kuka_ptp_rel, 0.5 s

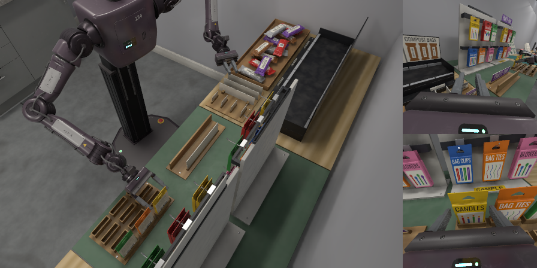R joints 13 61 -36 90 -2 -9 -117, 635 -357 92, 89 17 -42, 19 -98 0, 90. L joints -18 95 -51 114 58 18 -110, 434 325 179, 87 -50 -6, -50 -87 0, 26. Torso joints 757. Base. Camera 1084 -567 1153, -41 42 -81, 72 69 0

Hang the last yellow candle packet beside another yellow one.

R: PTP_REL {A1 1.39, A2 -1.56, A3 -0.49, A4 -1.76, A5 -0.58, A6 0.25, A7 -0.87}
R: GRIP(74.0)
L: PTP_REL {A1 -0.02, A2 0.02, A3 -0.03, A4 0.02, A5 0.06, A6 0.01, A7 -0.01}
